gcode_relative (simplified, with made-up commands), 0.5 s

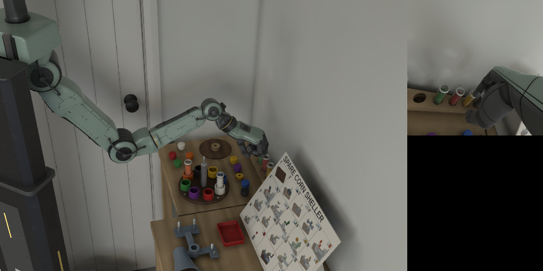R 541 -542 127, 11 -17 -98, 24 -95 19, 22, tips 19 28 148, 20 85 150, 8 52 89, -13 48 80. Base. Camera -1024 -1097 1415, 72 36 -59, 45 -89 1

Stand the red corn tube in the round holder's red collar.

G91 G1 X45.3 Y-26.6 Z-14.3 A3.0 B-2.9 C-11.1 S21.7
